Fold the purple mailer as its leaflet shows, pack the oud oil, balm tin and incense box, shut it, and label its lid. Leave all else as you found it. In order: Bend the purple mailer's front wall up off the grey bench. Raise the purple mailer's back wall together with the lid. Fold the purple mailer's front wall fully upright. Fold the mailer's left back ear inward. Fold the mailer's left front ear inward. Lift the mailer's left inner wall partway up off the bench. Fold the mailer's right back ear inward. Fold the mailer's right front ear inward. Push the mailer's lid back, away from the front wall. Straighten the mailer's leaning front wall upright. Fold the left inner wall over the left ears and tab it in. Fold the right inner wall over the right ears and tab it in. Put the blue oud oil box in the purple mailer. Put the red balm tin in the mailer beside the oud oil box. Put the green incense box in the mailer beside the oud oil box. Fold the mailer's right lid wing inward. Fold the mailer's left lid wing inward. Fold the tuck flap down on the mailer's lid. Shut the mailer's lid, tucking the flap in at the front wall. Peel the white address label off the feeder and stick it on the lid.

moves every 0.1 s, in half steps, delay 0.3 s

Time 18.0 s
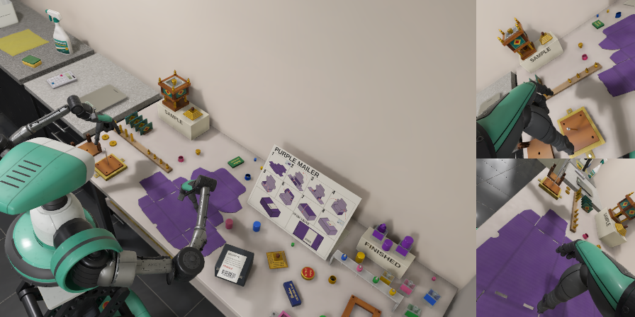C545 R468836516502600497438504578096t515488623i521606624m504606625r487607622l472604602e474793418 L373809583504598482434489426072t515512623i515395624m506457574r490460567l479462560e285785533

L551546455483494496500e529542507
L559542450485494497500e535542509
L563538444485496497500e543542511
L570532438487498498500e542540513
L573528433487500498500e549538516
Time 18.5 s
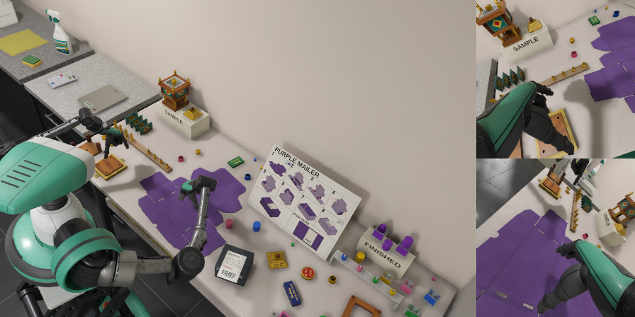C545 R468835516502600497438504578096t515488623i521606624m504606625r487607622l472604602e474793418 L382820574508595470439481423072t515512623i515395624m506457574r490460567l479462560e291795534

L576522428489502498500e554534516
L577518424492504497500e557532516
L576512418494504498500e560526518
L572506416496506499500e563520520
L569502414498506499500e565512521
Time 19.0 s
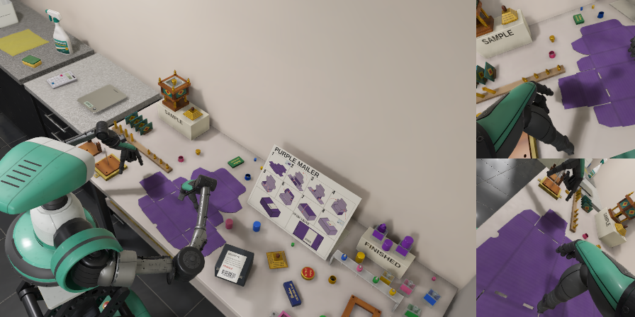C545 R468835516502600497438504578096t515488623i521606624m504606625r487607622l472604602e474792418 L400828559510590458440472425072t515512623i515395624m506457574r490460567l479462560e303805538

L564500413503508499500e567508522
L557496413506508499500e567500522
L552496414507510500500e567494522
L542496418508508498500e564488523
L535496422510508499500e562482522
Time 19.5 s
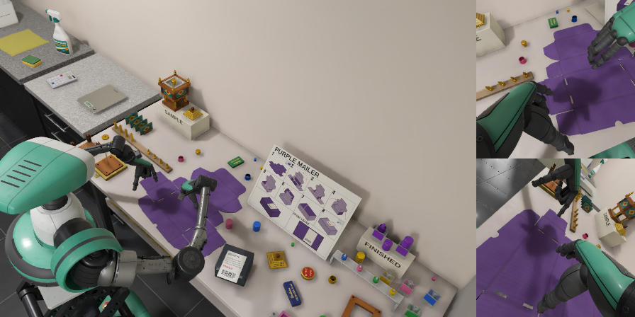C545 R468835516502600497438504578096t515488623i521606624m504606625r487607622l472604602e474793418 L421830535508589455436470429071t515512623i515395624m506457574r490460567l479462560e320810544

L527498429513508499500e561478521
L523500436516508498500e559472520
L514504442517508499500e556470517
L509504451517508499500e554464516
L503506459518506498500e548462515
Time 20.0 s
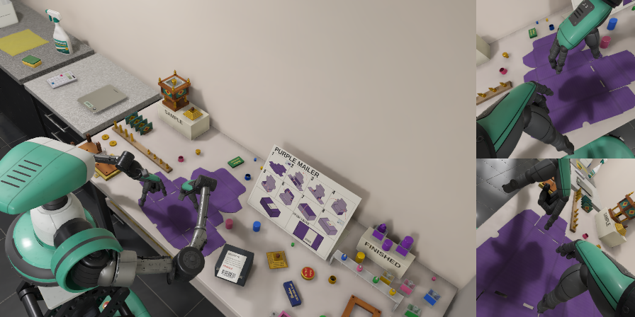C545 R468835516502600497438504578096t515488623i521606624m504606625r487607622l472604602e474792418 L432829515506593463430477432071t515512623i515395624m506457574r490460567l479462560e337806550

L500510467518506498500e544462513
L498508474518504498500e541460510
L495510482518504498500e537460510
L493510488518504498500e533460508
L493510496517502499500e530462505
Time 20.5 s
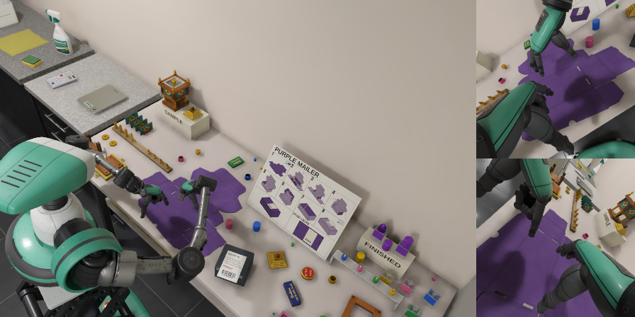C545 R468836516502600497438504578096t515488623i521606624m504606625r487607622l472604602e474793418 L434831503505598479426489433071t515512623i515395624m506457574r490460567l479462560e350797554

L493508500517502499500e526462505
L492508502516502498500e522464503
L492508504514502497500e519468503
L493506507512500496500e515472503
L493506507511500498500e513478502
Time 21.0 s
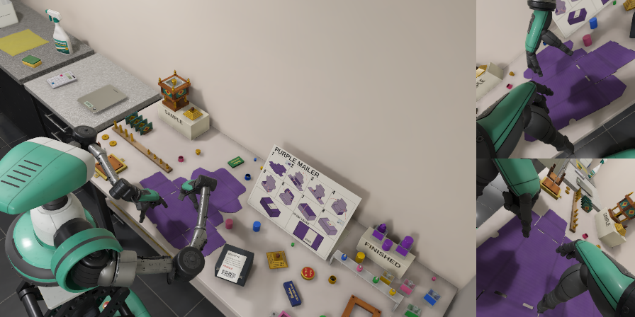C545 R468835516502600497438504578096t515488623i521606624m504606625r487607622l472604602e474792418 L433834502507600495425502434071t515512623i515395624m506457574r490460567l479462560e358787556

L496502507508500498500e510480499
L497502505507500500500e509484501
L497502505e504488501
L498502503503500499500e506490499
Le503494499
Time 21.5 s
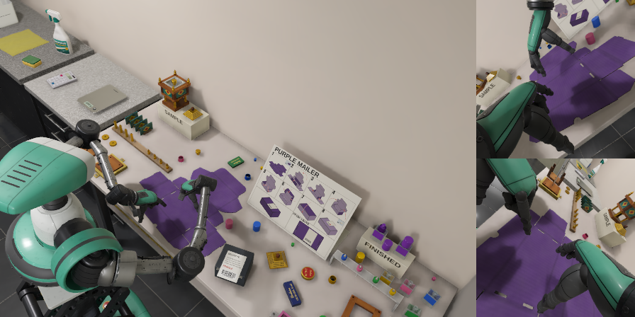C545 R468835516502600497438504578096t515488623i521606624m504606625r487607622l472604602e474793418 L432836503509599505424510435071t515512623i515395624m506457574r490460567l479462560e362781557

hold
hold
R498504499 L498506499t500496501i500510502
R499510497 L500516500t500490501i500516501
R501514498 L500520500t500489501i500516496
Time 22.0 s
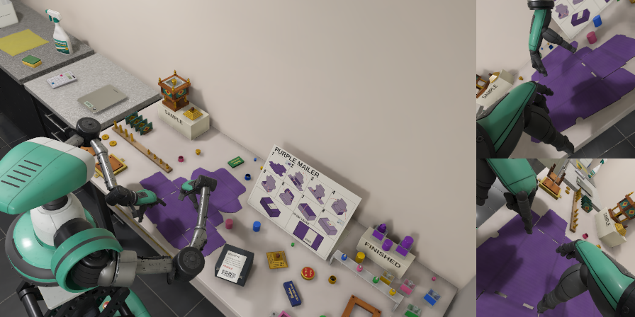C545 R468836516502600497438504578096t515488623i521606624m504606625r487607622l472604602e474793418 L431836504510599508424512436071t515512623i515395624m506457574r490460567l479462560e363778557

R500512500 L500520500t500489500i500512490
R500512500 L500520500t500490495i501511484
R498512499 L500520500502500501500t500488487i501509487
R500514500 L498520499t500488484i500503493
R500514500 L500520500t500493489i500502498
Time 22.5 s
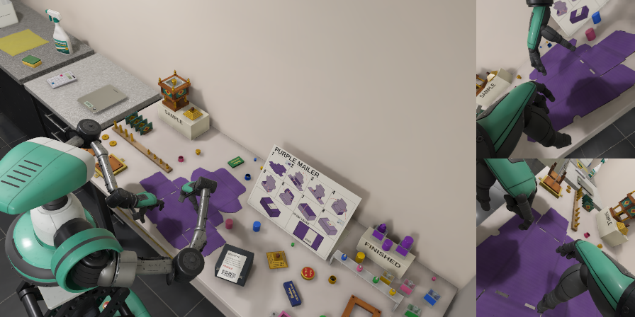C545 R468838516502600497438504578096t515488623i521606624m504606625r487607622l472604602e474794418 L431840504509599508424512436046t515498624i515417618m506457574r490460567l479462560e363780556

R500514500 L500520500t500495498i501506498m500500499r500499498l500499499
R498512499 L500518500t500500499i500501500m500499500r500499499
L500512500t500499499i500501500
Lt500494497i500505499m500500498r500500498l500500499
Lt501498498i500499500m500501500r500500501l500500501
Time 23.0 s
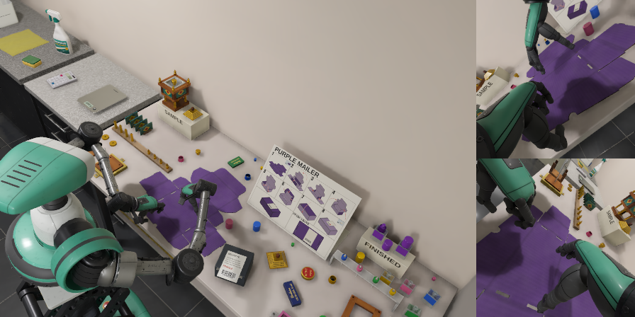C545 R468842516502600497438504578096t515488623i521606624m504606625r487607622l472604602e473795418 L431846504509599508424512436027t516484610i517426607m506457574r490460566l479461559e363783556

Lt500499499i500501500r500501500l501500500
Lt500502499i499496501m500500501r500500501l500500501
hold
R502514501 L500506500
R503540502 L500520500i500499500
R503548502 L502530501
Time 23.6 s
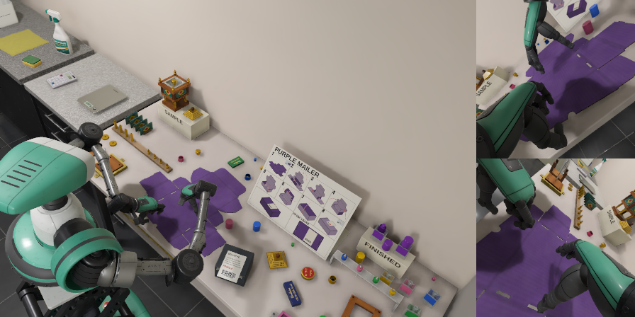C545 R468842516502600497438504578096t515488623i521606624m504606625r487607622l472604602e473796418 L431847504509599508424512436024t516481607i517427607m506457574r490460566l479461559e363784555

R502528501 L502532501498500499500e502510497
L500526500
L500514500
hold
hold
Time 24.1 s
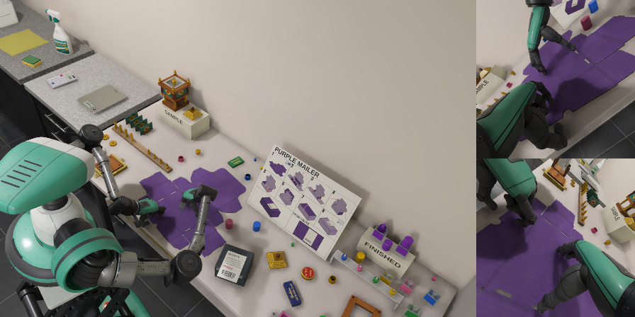C545 R468850516502600497438504578096t515488623i521606624m504606625r487607622l472604602e472798419 L432852505509599508424512436027t516482606i516424608m506457574r490460566l478461560e363786555

R500500500
R500504500
R500508500 Lt501500501
R500512500
R500514500
R501518498
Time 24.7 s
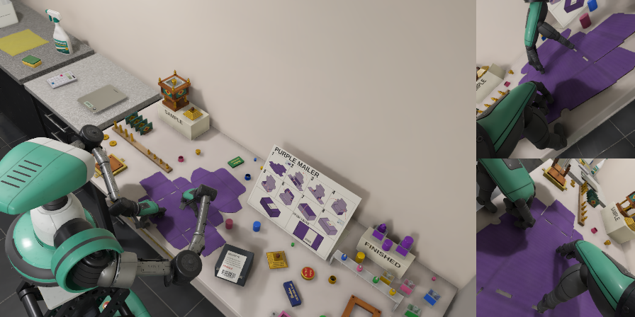C545 R468849516502600497438504578096t515488623i521606624m504606625r487607622l472604602e472798418 L432853505509599507424512436026t516482606i516424608m506457574r490460566l478461560e363786555

R501524498 Lt501501500
R501524498
R499524497
R499522497494502498500m499501502
hold
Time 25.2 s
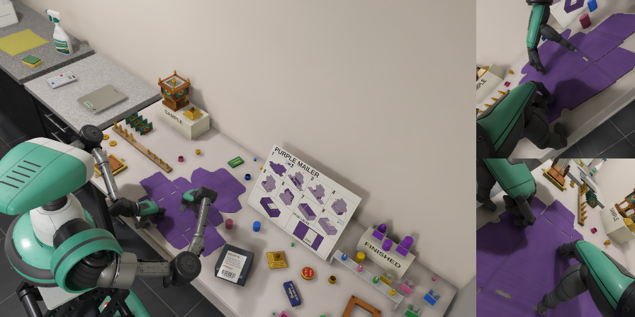C545 R468851516502600500438501578096t515488623i521606624m505606624r487607622l472604602e471799418 L432853504509599508424512436026t516481606i516424608m506457574r490460566l478461560e363786555

hold
R501524498m498502502
R501530498
R501536498 Lt501502501
R501538498m497503502 Lt500502501
R499538497 L502502504
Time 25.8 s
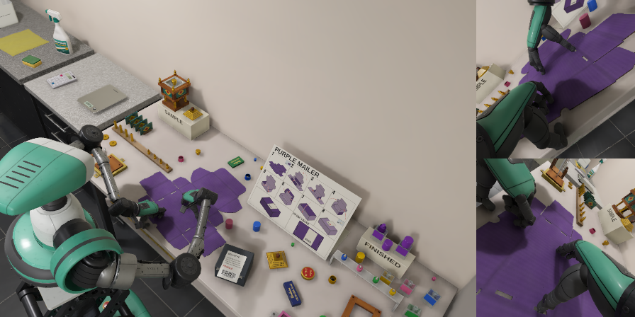C545 R468851516501600501438499579096t515488623i521606624m505605624r487607622l472604602e471800417 L432853504509599508424512436026t516482606i516424608m506457574r490460566l478461560e363786555

hold
R502538497m497504502
Lt500501500
Rm497505502
R501540498t501501500
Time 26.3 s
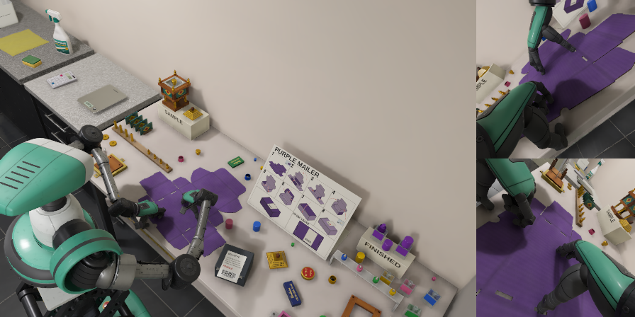C545 R468851516500600503438497579096t515487623i521606624m505605625r487607622l472604602e471801417 L431853504509599508424512436027t516483607i516424608m506457574r490460566l478461560e363786555

R501542498m496505502 L502506504
R501544498
Rt501502501m496506502 L503508507
Lt500501500
L503508507
Rt501502501m496507501
hold
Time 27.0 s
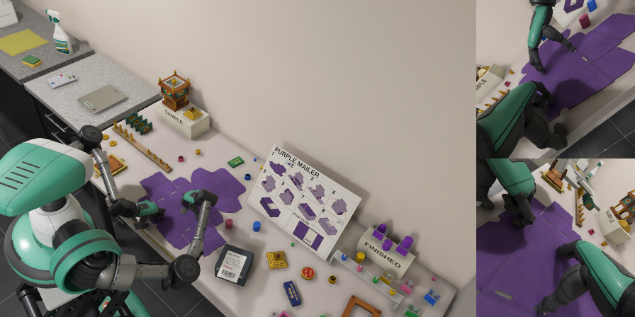C545 R468851516500600504438497579096t515487622i521606624m505605625r487607622l472604602e471801417 L431853504509599508424512436027t516482607i516424608m506457574r490460566l478461560e363786555

Rm495507501
hold
Rm495508501
L508506510
L517506518
Rm495508500 L524506525
L526506526
Rm495509500 L524506525
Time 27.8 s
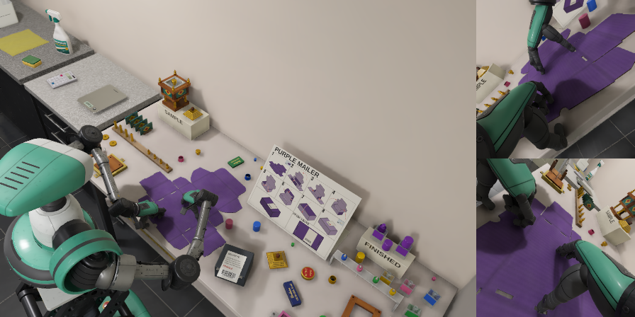C545 R468851516500600504438497578096t515488623i521606624m504605626r487607622l472604602e471801417 L432853504509599508424512436027t516483606i516424608m506457574r490460566l478461560e363786555

Rt502502501 L522506522
L519506522
Rm498504500 Lt501497499
R501544498t505501500m499503500
R499546497t506501500m499500501 Lt501496499
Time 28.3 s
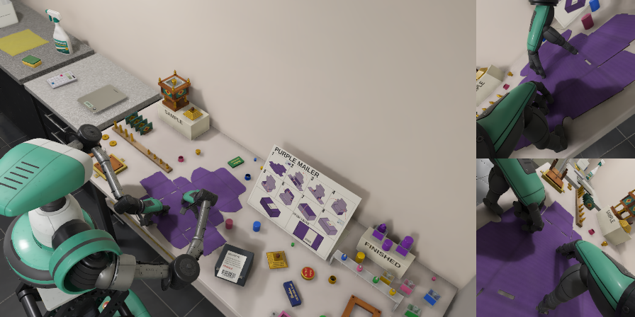C545 R468852517501600504438498579096t513489623i521606624m501610625r487607622l472604602e471801417 L436853508509599507424511436029t516485607i516424608m506457574r490460566l478461560e363786555

Rt507501500m500499501 Lt501495499
R501546496m501498502 Lt501495498
Rt508502501m501497502 Lt502494498
Rt508502501m502495503 L515506514
Rt509503501m502494503 L520506518
Rt509504501m503493503 L521504519t501494498
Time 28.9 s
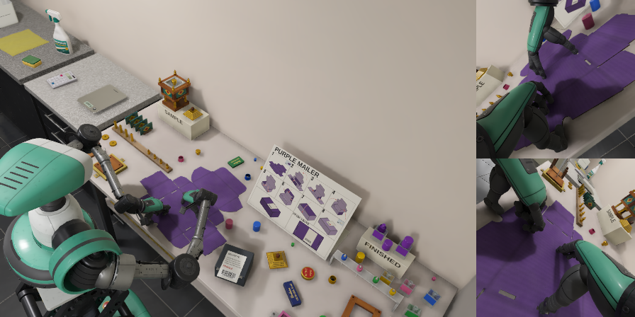C545 R468852517502600503438499579096t512488622i521606624m500612624r487607622l472604602e471801417 L436853508509599507424511436029t516484607i516424608m506457574r490460566l478461560e363785555

R501548496t510505501m503492503
R499548494t510504501m504491503 Lt501493497
Rm504490504
Rm505488504 Lt501492497
Rt510503501m505487504
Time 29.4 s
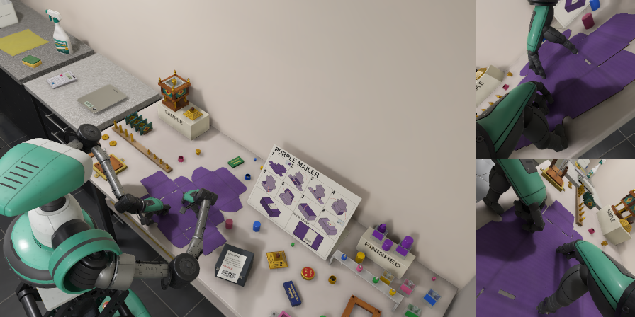C545 R468852517502600503438499579096t514488622i521606624m501612624r487607622l472604602e471801418 L436853508508599507424511436029t516484607i516424608m506457574r490460566l478461560e363785555

Rm506486504
Rm506485504
Rt510504501m506484504 L519500515
Ri499500500m506484504 L521496516t502492497
R498550489m506483504 L521492516
Rm505482504 L522488517t502492496
Rm505481504 L522482517
Rm505480504 L526478519t501491495
Rm505479504 L527476520t501491494
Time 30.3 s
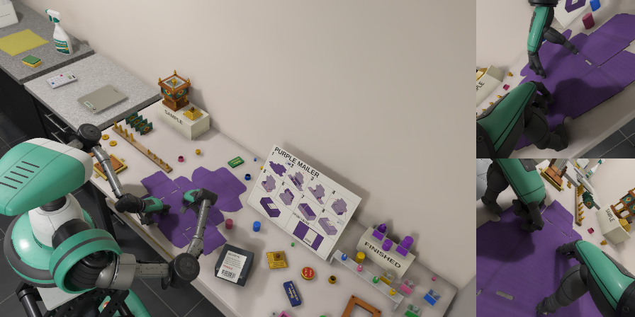C545 R469852518502600504439498579096t515487622i521606624m503611624r487607622l472604602e471801418 L436853509508599507424511436029t517484608i516424608m506457574r490460566l478461560e363785555

Rm505479504 L529474521
Rt508504501m506478504 L530472524t501491493
R496550488i501500500m506478504 L531472525
Rt508504500 L531472525t500493494
Rt506504500m503481504 L522476517t498503501
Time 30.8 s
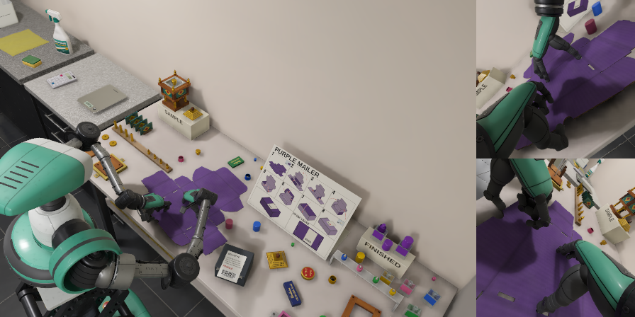C545 R469852518502600504439498579096t515487622i520606624m503609624r487607622l472604602e471801418 L437847510509599507424511436028t518483608i516424608m506457574r490460566l478461560e362783556

Rt504504501 L520476518t498507504
Rt502504501 L516482515
Rt501505501m501483505 Lt499504502
Rt503505501
R498550489m500485505
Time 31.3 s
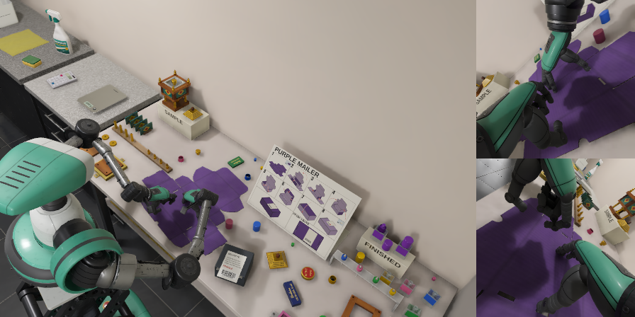C545 R469852518500600505439496579096t516487622i521605625m508604625r487607622l472604602e471801417 L443840514509599508424512436024t517480605i516424608m506457574r490460566l478461560e362780557

Rm500485504
hold
R497550491m499486504
hold
Rm499487503
Rm498487503
Rm498488503
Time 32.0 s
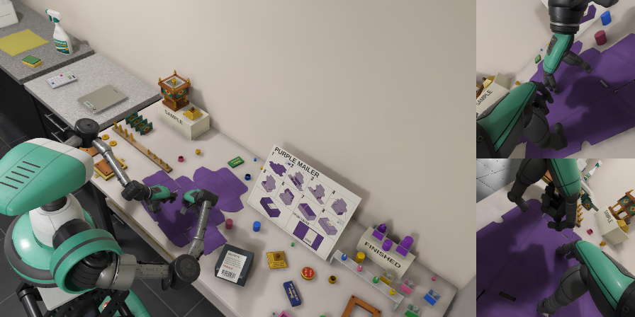C545 R468851517500600505439496579096t515488622i521605625m506604626r487607622l472604602e471801417 L443840514509599508424512436027t516482607i516424608m506457574r490460566l478461560e362779557

hold
Rm498489503
Rm498490503
hold
hold
Rm498491503
hold
Rm498492504
Rm498492504
hold
Rm498493504
hold
Rm497494503
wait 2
Rm497495503 L494510498
L481518490500502500500
L473524482
L472524481500502500500e497510498
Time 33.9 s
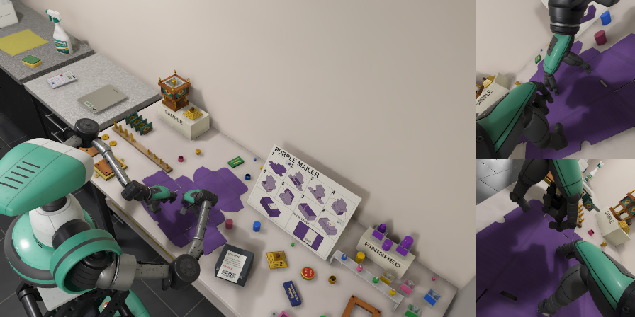C545 R468852517500600505438496578096t514488622i521605625m504605625r487607622l472604602e471801417 L443840514509599508424512436027t516482607i516424608m506457574r490460566l478461560e362779557

Rm498496503 L472524481e498508499
L472524484499502502500
L481536490499502502500
Rm497497503 L494546498
R501548496 L501538503
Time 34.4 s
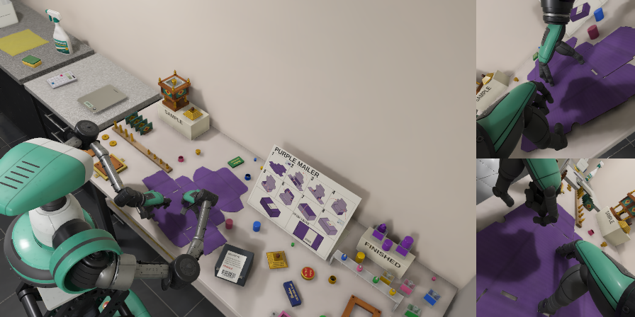C545 R468852517500600505438496578096t514489622i521605625m504605625r487607622l472604602e471801417 L436844509510599508424513437027t516482607i516424608m506457574r490460566l478461560e361782556

L504518505
hold
Rm497498503
hold
hold
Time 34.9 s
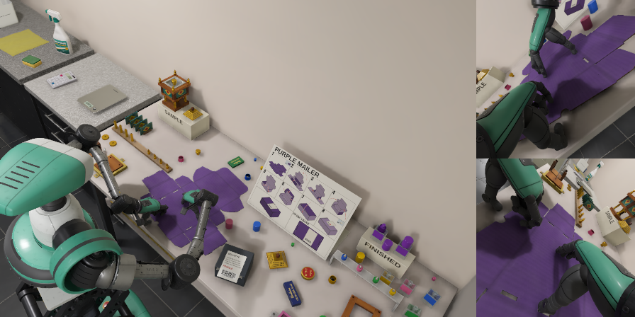C545 R468852517500600505438496578096t514489622i521605625m504605625r487607622l472604602e471801417 L433852507510599508423513438027t516482607i516424608m506457574r490460566l478461560e361786556

hold
L506504509
Rm497499503 L508504510
L506504509
hold
Rm497499503
hold
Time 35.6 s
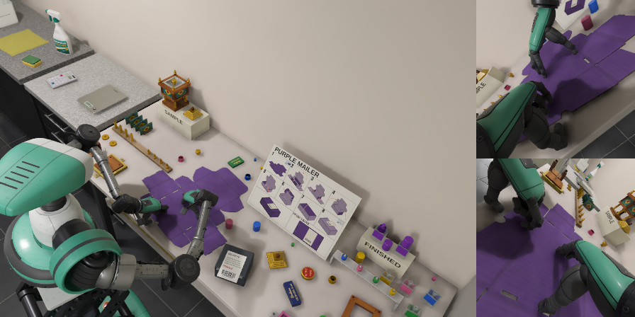C545 R468852517500600505438496578096t514489622i521605625m504605625r487607622l472604602e471801417 L434852508510599508423513438027t516482607i516424608m506457574r490460566l478461560e361786556

L503504507
Rm497500503 L503508507
L504510505
L504510505
L504510505
L503512507
Rm497500502
hold
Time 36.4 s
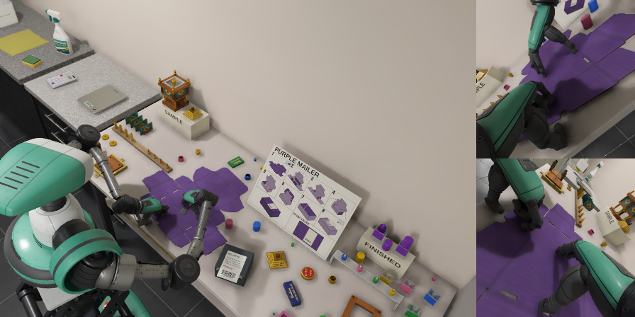C545 R468851517500600505438496578096t514489622i521605625m504606626r487607622l472604602e471801417 L434853508510599508423513438027t516482607i516424608m506457574r490460566l478461560e361787555

Lt501501500
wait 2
L509510511
L515508517t502501501
L520508520
Rm497500502 L522508522
L522508522
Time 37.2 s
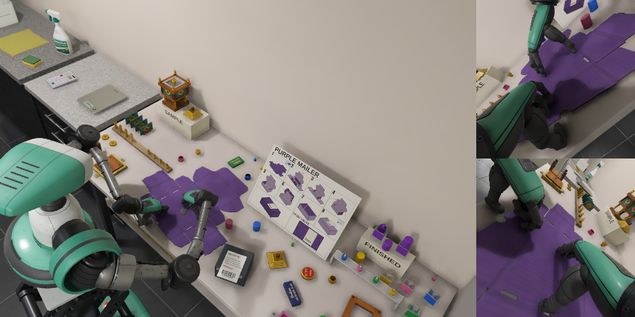C545 R468852517500600505438496578096t514490622i521605625m504606625r487607622l472604602e471801417 L434853508509599508423512438026t515482606i516424608m506457574r490460566l478461560e361787555

L520510520
hold
Rm498500502 Lt500496499
Rm499500502 Lt501495498
Lt501494498
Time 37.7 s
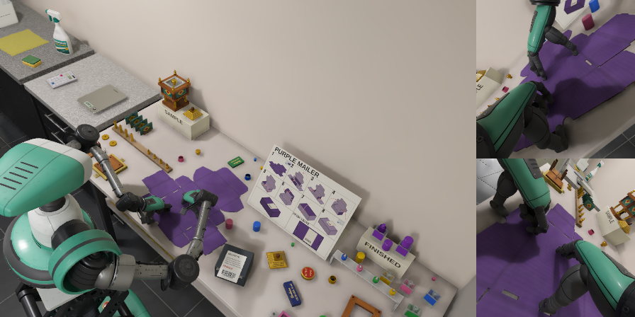C545 R468852517500600505438497578096t513490622i521605625m503606625r487607622l472604602e471801417 L437853510509599507422512438030t517485608i516424608m506457574r490460566l478461560e361786556

hold
Rm500500503 Lt501494498
L513510516t501493498
Rm501500503 L513508516
Rm501499503 L515504517t501493498
L515500517
Rt507501501 L517496518
L517492518t501492497
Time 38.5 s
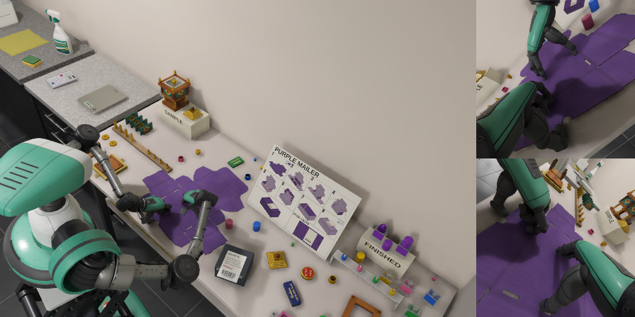C545 R468852517501600505438497579096t512490622i521605625m503607625r487607622l472604602e471801417 L437853510509599507422512438029t516484607i516424608m506457574r490460566l478461560e361786556

Rm501499503 L518488519
Rm501499502 L520484520t500491496
Rm502499502 L522480522t500491495
Rt508501500 L523478523t499490495
Rm502498502 L525476524t499490495
